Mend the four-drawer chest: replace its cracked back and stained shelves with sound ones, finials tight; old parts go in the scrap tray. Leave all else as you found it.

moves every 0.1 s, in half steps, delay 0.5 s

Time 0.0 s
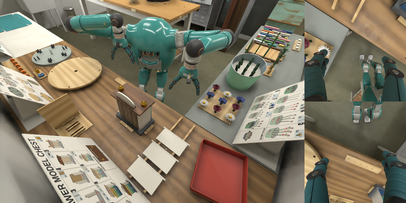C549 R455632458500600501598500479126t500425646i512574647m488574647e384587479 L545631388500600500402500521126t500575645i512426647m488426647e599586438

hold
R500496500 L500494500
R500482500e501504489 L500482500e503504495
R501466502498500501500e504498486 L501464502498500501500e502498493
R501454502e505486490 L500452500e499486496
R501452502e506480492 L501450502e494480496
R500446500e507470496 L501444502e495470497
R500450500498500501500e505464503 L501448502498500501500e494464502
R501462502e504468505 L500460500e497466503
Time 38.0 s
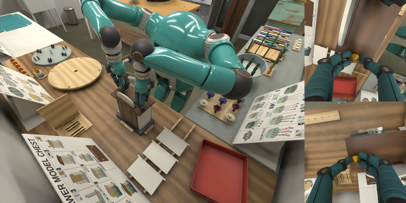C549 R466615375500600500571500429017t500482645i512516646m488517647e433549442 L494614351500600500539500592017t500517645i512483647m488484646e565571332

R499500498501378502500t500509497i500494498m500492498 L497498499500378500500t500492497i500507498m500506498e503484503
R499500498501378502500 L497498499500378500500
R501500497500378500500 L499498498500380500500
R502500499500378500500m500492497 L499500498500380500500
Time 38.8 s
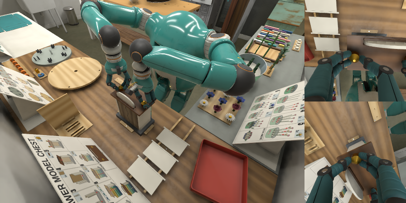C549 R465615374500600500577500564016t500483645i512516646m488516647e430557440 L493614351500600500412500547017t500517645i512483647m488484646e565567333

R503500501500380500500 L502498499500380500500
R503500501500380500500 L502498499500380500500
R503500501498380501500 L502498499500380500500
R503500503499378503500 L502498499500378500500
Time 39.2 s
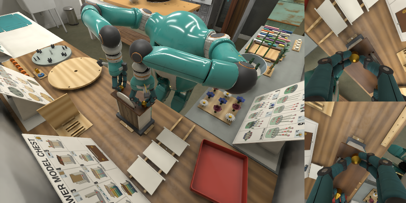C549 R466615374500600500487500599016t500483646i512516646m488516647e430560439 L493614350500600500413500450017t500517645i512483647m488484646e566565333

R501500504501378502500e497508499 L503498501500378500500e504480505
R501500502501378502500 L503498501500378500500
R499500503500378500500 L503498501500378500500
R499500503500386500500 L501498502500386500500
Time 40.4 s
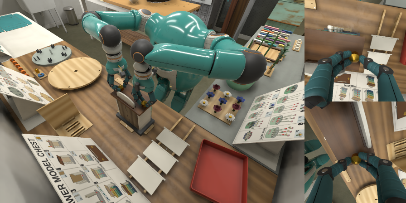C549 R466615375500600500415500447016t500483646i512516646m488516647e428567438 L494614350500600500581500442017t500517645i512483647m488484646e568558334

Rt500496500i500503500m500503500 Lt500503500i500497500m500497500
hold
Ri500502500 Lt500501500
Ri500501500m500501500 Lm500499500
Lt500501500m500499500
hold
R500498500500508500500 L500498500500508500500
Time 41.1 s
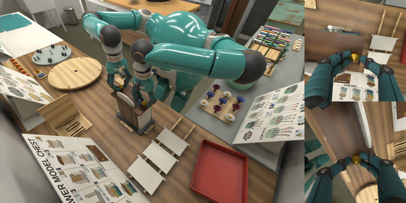C549 R466615375500600500415500447022t500480646i512519646m488519647e428567438 L494614350500600500581500442022t500520645i512481647m488481646e568558334

R500490500500550500500 L500492500500550500500
R499482498500594500500 L500484500500594500500
R499478498500616500500 L500478500500616500500
R499478498499622498500e508470504 L497478499500622500500e496500501
R499478498499622498500e506468506 L497478499500622500500
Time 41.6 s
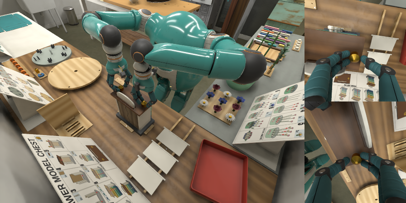C549 R466615375500600500414500449025t500478645i512520646m488521647e428567438 L494614350500600500580500440025t500522645i512480647m488480646e568558334

R499480498500622500500e508470504 L498480501500622500500
R499490498501620497500 L498490501500620500500
R499494498499622498500 L498494501498622501500
R498500501500622500500 L498500501498622501500
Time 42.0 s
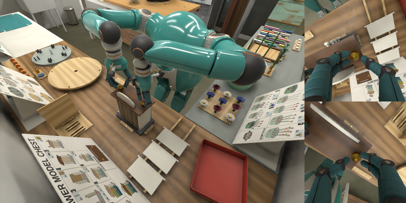C549 R466611374500600500403500524025t500478645i512520646m488521647e429562439 L494610350500600500515500401025t500522645i512480647m488480646e567559334

R498500501500620500500 L499502503500620500500
R498500501499620498500 L501500502500620500500
R498498501501622497500e506476506 L501500502500622500500
R498498501501622497500 L501500502500622500500
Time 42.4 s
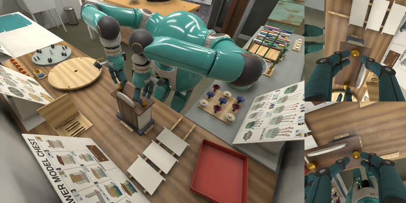C549 R466608374500600500459500591025t500478645i512520646m488521647e430557440 L494607350500600500432500427025t500522645i512480647m488480646e566561334

R498500501499620498500 L501502502500620500500e496508499
R501510502500620500500 L501510502500620500500
R501518502500620500500 L501518502498620501500
R500522500501620497500 L503522501500620500500
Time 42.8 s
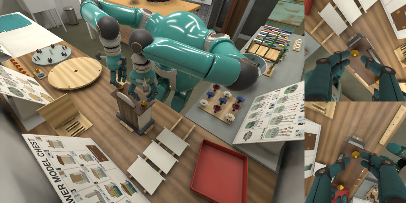C549 R466608374500600500545500589025t500478645i512520646m488521647e431553441 L493607351500600500400500508025t500522645i512480647m488480646e565564333

R498520501499622498500 L503520501500622500500e506502498
R501520502499620498500 L502520499500622500500e508496499
R501520504499612498500t500504500i500497501m500495500 L502518499500612500500t500496500i500505500m500504500e504506499
R501512502499572498500t500505500i500496501m500494500 L500514500500572500500t500495500i500506500
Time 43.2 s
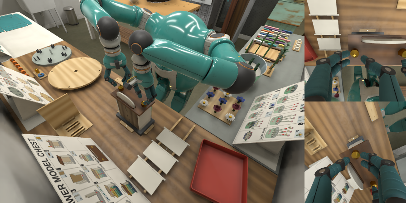C549 R465610374500600500600500510025t500478645i512520646m488521647e433549442 L494610351500600500453500588025t500522645i512480647m488480646e564568332

R500504500500528500500t500505500i500495500m500494500 Lt500495500m500505500
Rt500501500i500494500m500499500 L500500500500504500500t500495500i500500499m500505500
Rt500501499i500498499m500498499 Lt500497499i500503499m500501500
Rt500505498i500497498m500495498 Lt500494497i500506497m500504498
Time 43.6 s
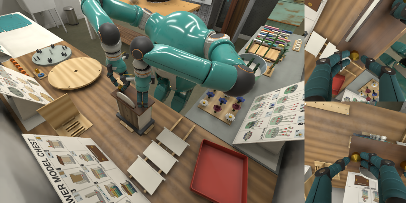C549 R465614375500600500579500438024t500479645i512520646m488520647e434547442 L494613351500600500527500596024t500521645i512480647m488480646e565569332

Rt500509497i500495498m500493498 Li500507498
Rt500508498m500494498 Lt500494498i500507498m500505498
R500500500t500507498
hold
R500500500500492500500 L501500502500492500500
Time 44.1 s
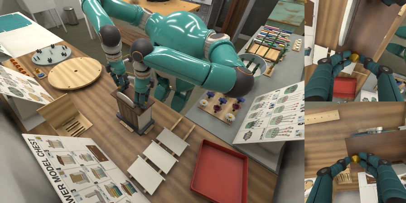C549 R465615375500600500571500429017t500482645i512516647m488516647e434546442 L494614351500600500539500592017t500517645i512483646m488483646e565570332

R500500500500450500500 L501500502500450500500
R499500498500406500500 L498500501500406500500
R499500498501384502500 L497500499500384500500
R499500498501380502500i500495498m500494498 L497500499500380500500t500493497
R499500498501380502500t500508497i500494498m500493498 L498500501500380500500t500492497i500507498m500506498e503482503
R499500498501378502500t500509497 L497500499500380500500t500491497i500508498
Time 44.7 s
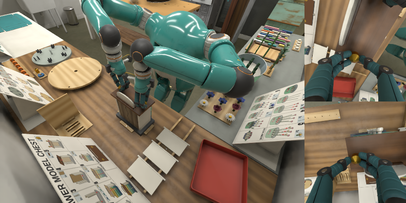C549 R465615375500600500581500441017t500482646i512516647m488516647e433547442 L494614351500600500524500597017t500517645i512483647m488484646e565569332

R501500497498378501500e495514497 L499498498500378500500
R501500497498378501500 L499498498500378500500
R502500499501380502500i500493498m500492497 L499500498500378500500
R502500499501380502500 L499500498500380500500
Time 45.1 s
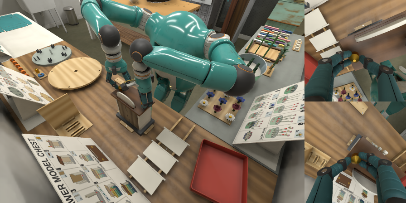C549 R465615374500600500597500523017t500482645i512516647m488516647e431553441 L493614351500600500441500581016t500517645i512483647m488484646e565567332

R502500499501380502500 L501498497500380500500
R502500499498378501500 L501500497500378500500e506480504
R503500501498378501500 L502500499500380500500
R503500501501378502500 L502498499500378500500
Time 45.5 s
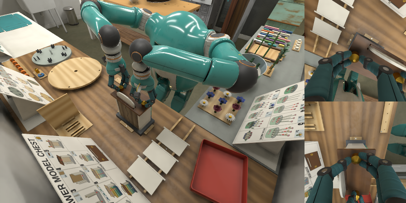C549 R466615374500600500542500591016t500483645i512516647m488516647e430556440 L493614351500600500400500504016t500517645i512484647m488484646e566564333

R503500501501380502500 L502500499500380500500
R501500502500378500500 L502500499500378500500
R501500504498380501500 L503498501500380500500
R501500502499380503500e498508501 L503498501500380500500
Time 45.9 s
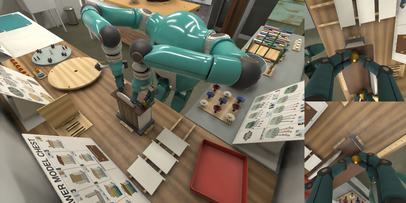C549 R466615374500600500455501589016t500483646i512516647m488516647e429560440 L494614350500600500434500424016t500517645i512484647m488484646e567561334

R501500502501380502500 L503500501500378500500
R501500502501386502500 L503500501500386500500e500480506
R499500503500428500500 L500500500500430500500
L500500500500474500500
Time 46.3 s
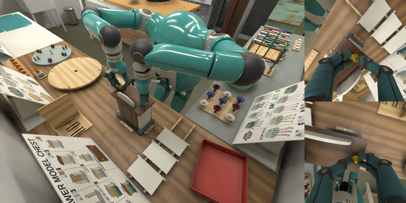C549 R466614374500600500402500520016t500483646i512516647m488516647e429564439 L494614350500600500518500402016t500517645i512484647m488484646e567559334

R500500500500496500500
hold
hold
hold
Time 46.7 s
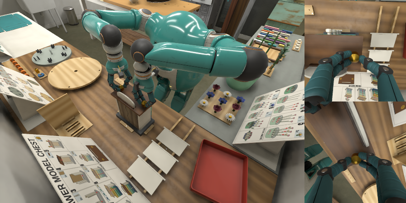C549 R466614375500600500414500448016t500483646i512516647m488516647e428566439 L494614350500600500580500440016t500517645i512484647m488484646e568555335

Rt500505498i500497499m500496499 Lt500496498i500504499m500503499
Rt500499500i500499500m500499500 Lt500500499i500501500m500501500
Rt500498500i500502500m500501500 Lt500502500i500498500m500498500
Rt500497500i500503500m500503500 Lt500502500i500497500m500497500
Rt500497500i500504500m500504500 Lt500503500i500496500m500496500
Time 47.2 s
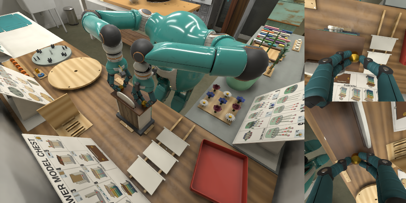C549 R466614374500600500415500447017t500482646i512516647m488516647e428566439 L494614350500600500581500442017t500518645i512483647m488484646e568555335

Rt500498500 Lt500502500
Lm500499500
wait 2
Li500500499
R500496500500526500500 L498494501500526500500
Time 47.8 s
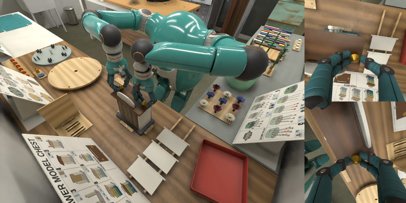C549 R466614375500600500415500447024t500478646i512520647m488520647e428566439 L494614350500600500581500442024t500521645i512480647m488480646e568555335

R500486500500574500500 L498486501500574500500
R499480498499610498500 L499480498500610500500
R499478498499620498500e508470504 L499478498500620500500
R501478497501620497500e508468504 L498480501500620500500
R501476497500620500500 L498478501500620500500
R499486498502622499500 L498486501500622500500
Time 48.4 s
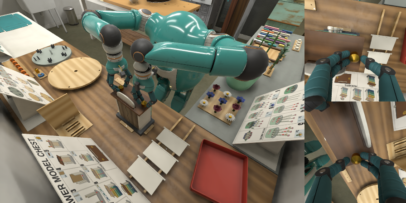C549 R466613375500600500405500469025t500478646i512520647m488520647e429565439 L494612350500600500565500424025t500521645i512479646m488480646e568556335

R497490499499622498500 L498490501500622500500e496506499
R497498499499622498500 L498500501499622498500
R498500501499620498500 L498500501500620500500
R498500501500620500500 L499502503500620500500
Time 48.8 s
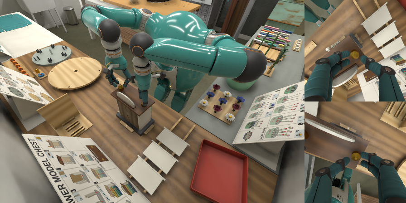C549 R466609374500600500416500554025t500478646i512520647m488520647e430559439 L494608350500600500482500402025t500521645i512479646m488480646e567558335

R497500499500622500500 L499500503500622500500
R498500501501622497500e506476506 L501500502500622500500
R498500501501620497500 L501500502500620500500
R499504503499620498500 L501504502500620500500e499510498
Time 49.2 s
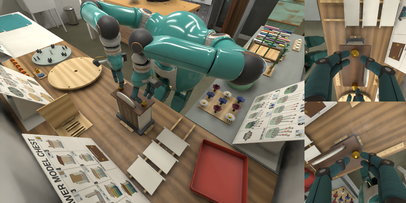C549 R466607374500600500480500598025t500478646i512520647m488520647e431555440 L493607350500600500417500444025t500521645i512479646m488480646e566560334

R501512502499620498500 L503514501500622500500
R501518502499620498500 L503520501500620500500
R500524500502622499500 L503524501500620500500
R501522502502622499500 L500520500500620500500
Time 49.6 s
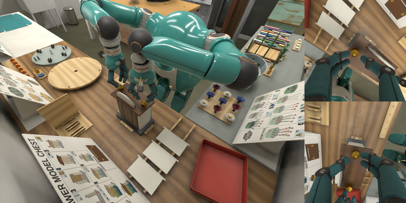C549 R465608374500600500564500577025t500478646i512520647m488520647e432550441 L493607351500600500405500530025t500521645i512479646m488480646e565564333

R501520502499620498500 L502520499500622500500
R501516502499592498500t500506500i500494500m500494500 L502516499500594500500t500495500i500504500m500505500
R501508502500548500500 L500510500500548500500
Rt500506500i500494500m500494500 L500502500t500495500i500504500
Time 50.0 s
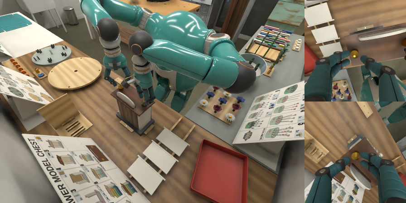C549 R465611374500600500599500487025t500478646i512520647m488520647e434547442 L494611351500600500474500597025t500521645i512479646m488480646e565568332

Rt500502499i500498499m500497499 Lt500501500i500504500m500499500
Rt500505498i500496498m500495498 Lt500498500i500501500m500501500
Rt500508496i500494497m500493497 Lt500495498i500502499m500504499
Rt500510496i500493497m500492497 Lt500492497i500504498m500506498
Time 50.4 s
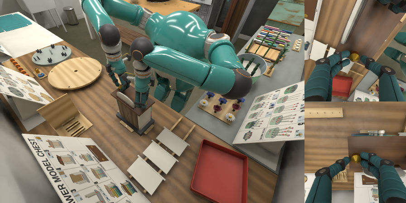C549 R466615375500600500572500431020t500481646i512518647m488518647e435545442 L494614351500600500537500593021t500519645i512481646m488482646e565572332

hold
Ri500493498 Lm500506498
L500500500i500504499
R499500498500474500500 L500500500500474500500
R499500498500426500500 L498500501500426500500e503486501
R497498499500392500500 L498500501500392500500
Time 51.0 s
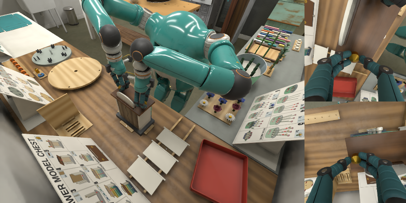C549 R466615375500600500571500430016t500483645i512516647m488516647e435545442 L494614351500600500538500592017t500517645i512483646m488483646e565572332

R497498499500380500500e491520497 L498500501501380502500
R499500498501378502500 L497500499501378502500t500493498i500505499m500506498
R501500497499380503500 L497500499500380500500t500492497m500507498
R501498497499378503500 L499500498500378500500t500491497i500506498
R499500498501378502500 L497500499500378500500m500508498
